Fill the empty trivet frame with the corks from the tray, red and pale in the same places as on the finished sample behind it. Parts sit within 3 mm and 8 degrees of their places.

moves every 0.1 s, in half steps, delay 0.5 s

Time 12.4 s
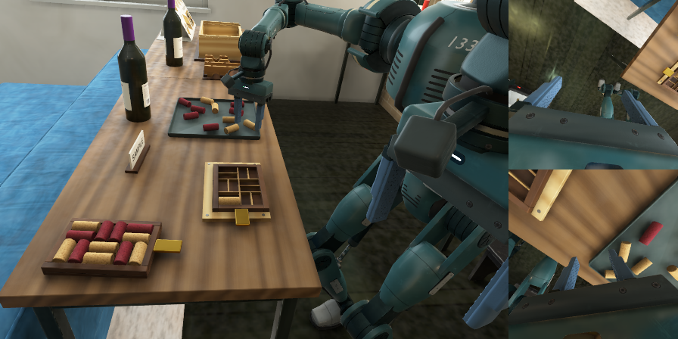C534 R505605463500600499415500552055e530539531 L541555300500600500463500593110e616497305

hold
hold
hold
R500510500
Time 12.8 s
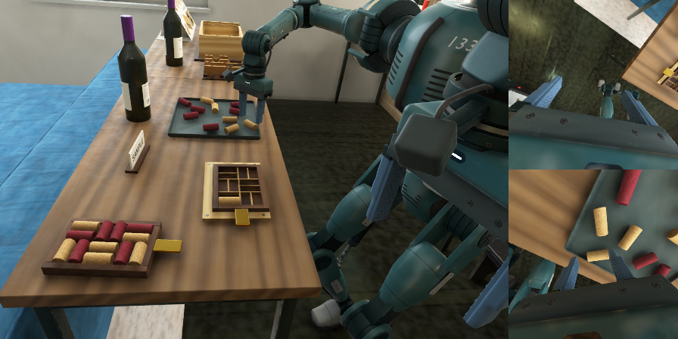C534 R507609481501600499427501568055e546540543 L541555300500600500463500593110e616497305

R500520500
R500522500
R498518499
hold
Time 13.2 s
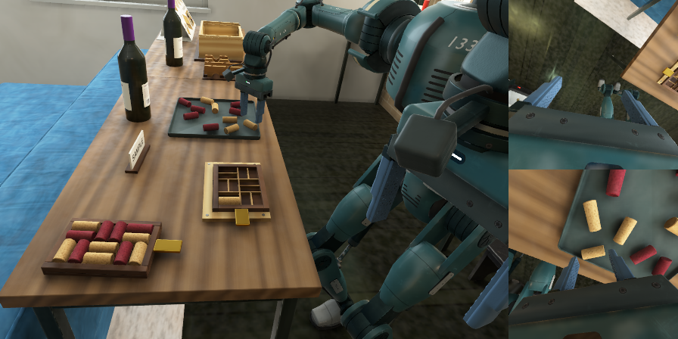C534 R507609482500600500430500571055e548541544 L541555300500600500463500593110e616497305

hold
R500500500
R500500500500500500486
hold
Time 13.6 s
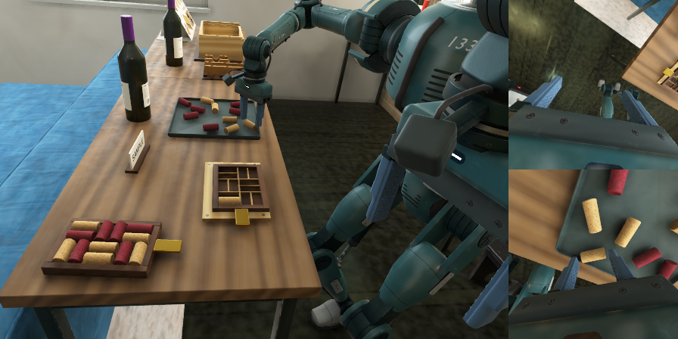C534 R507613482500600500430500571055e548541544 L541555300500600500463500593110e616497305

R500502500
hold
hold
R500502500500500500496
hold
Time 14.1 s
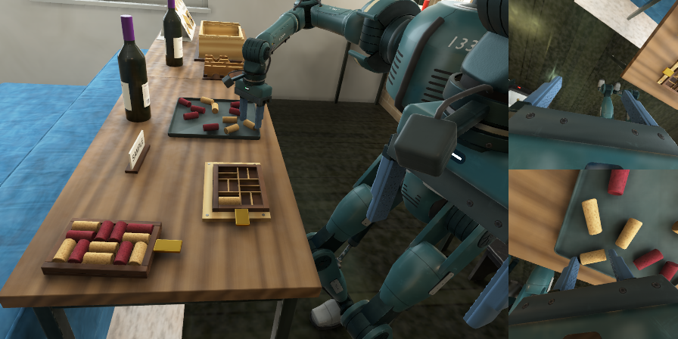C534 R507614482500600500430500571051e547541543 L541555300500600500463500593110e616497305

hold
R501482498
R500460491
R501444471500508500500
R502442450500518500500
R503450426500524500500
R503464408500526500500e428484447 Le502500501
